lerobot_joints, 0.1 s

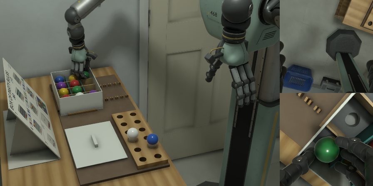R joints 86 68 -122 70 -64 5 63, 411 -622 98, -16 -10 -98, 84 51 -19, 41, tips 0 -28 145, 23 22 146, 0 31 147, -23 19 145. L joints 150 55 -129 130 -81 32 -115, 396 295 447, 0 0 -100, 0 -100 0, 126, tips 0 76 145, 23 -74 147, 0 -74 147, -23 -74 147. Torso joints 872. Base. Camera 1145 987 1014, -47 -72 -51, -84 55 0
{"right_j1.pos": 85.6, "right_j2.pos": 68.0, "right_j3.pos": -122.4, "right_j4.pos": 70.3, "right_j5.pos": -64.2, "right_j6.pos": 4.8, "right_j7.pos": 63.5, "right_grip.pos": 33, "right_thumb_x.pos": 0.0, "right_thumb_y.pos": -28.3, "right_thumb_z.pos": 145.2, "right_index_x.pos": 23.0, "right_index_y.pos": 22.4, "right_index_z.pos": 146.2, "right_middle_x.pos": 0.0, "right_middle_y.pos": 30.8, "right_middle_z.pos": 147.2, "right_ring_x.pos": -23.0, "right_ring_y.pos": 19.4, "right_ring_z.pos": 144.9, "left_j1.pos": 150.4, "left_j2.pos": 55.5, "left_j3.pos": -129.3, "left_j4.pos": 129.7, "left_j5.pos": -81.4, "left_j6.pos": 32.2, "left_j7.pos": -114.8, "left_grip.pos": 100, "left_thumb_x.pos": 0.0, "left_thumb_y.pos": 75.7, "left_thumb_z.pos": 144.9, "left_index_x.pos": 23.0, "left_index_y.pos": -74.0, "left_index_z.pos": 146.6, "left_middle_x.pos": 0.0, "left_middle_y.pos": -74.0, "left_middle_z.pos": 146.6, "left_ring_x.pos": -23.0, "left_ring_y.pos": -74.0, "left_ring_z.pos": 146.6, "t1.pos": 872.4, "forward.pos": 0.0, "left.pos": 0.0, "turn_left.pos": 0.0}

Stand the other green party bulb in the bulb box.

{"right_j1.pos": 85.5, "right_j2.pos": 67.8, "right_j3.pos": -122.4, "right_j4.pos": 70.0, "right_j5.pos": -64.3, "right_j6.pos": 5.0, "right_j7.pos": 63.4, "right_grip.pos": 36, "right_thumb_x.pos": 0.0, "right_thumb_y.pos": -30.3, "right_thumb_z.pos": 145.2, "right_index_x.pos": 23.0, "right_index_y.pos": 24.2, "right_index_z.pos": 146.1, "right_middle_x.pos": 0.0, "right_middle_y.pos": 32.7, "right_middle_z.pos": 147.2, "right_ring_x.pos": -23.0, "right_ring_y.pos": 24.4, "right_ring_z.pos": 145.9, "left_j1.pos": 150.4, "left_j2.pos": 55.4, "left_j3.pos": -129.3, "left_j4.pos": 129.7, "left_j5.pos": -81.4, "left_j6.pos": 32.2, "left_j7.pos": -114.8, "left_grip.pos": 100, "left_thumb_x.pos": 0.0, "left_thumb_y.pos": 75.7, "left_thumb_z.pos": 144.9, "left_index_x.pos": 23.0, "left_index_y.pos": -74.0, "left_index_z.pos": 146.6, "left_middle_x.pos": 0.0, "left_middle_y.pos": -74.0, "left_middle_z.pos": 146.6, "left_ring_x.pos": -23.0, "left_ring_y.pos": -74.0, "left_ring_z.pos": 146.6, "t1.pos": 872.4, "forward.pos": 0.0, "left.pos": 0.0, "turn_left.pos": 0.0}
